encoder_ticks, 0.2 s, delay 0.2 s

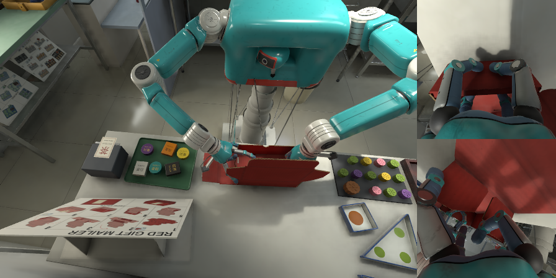R joints 60 56 -65 96 -70 51 39, 480 -130 36, 1 69 -73, -100 2 1, 126, tips 0 -81 116, -17 0 79, 0 63 126, -66 0 123. L joints 100 34 -102 89 -78 61 116, 486 78 32, 4 -4 -100, 70 72 0, 12, tips 0 16 119, 16 0 119, 0 -10 115, -9 0 116. Torso joints 380. Base. Camera 815 -180 732, -52 -9 -85, -11 99 -4
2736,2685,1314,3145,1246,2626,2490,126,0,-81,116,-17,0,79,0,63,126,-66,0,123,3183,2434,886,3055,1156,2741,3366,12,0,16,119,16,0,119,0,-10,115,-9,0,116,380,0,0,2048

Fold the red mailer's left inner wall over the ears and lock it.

2736,2684,1314,3144,1247,2627,2488,123,0,-80,116,-17,0,79,0,57,127,-66,0,123,3170,2474,899,3087,1151,2703,3356,0,0,-1,109,-12,0,100,0,9,103,11,0,102,380,0,0,2048
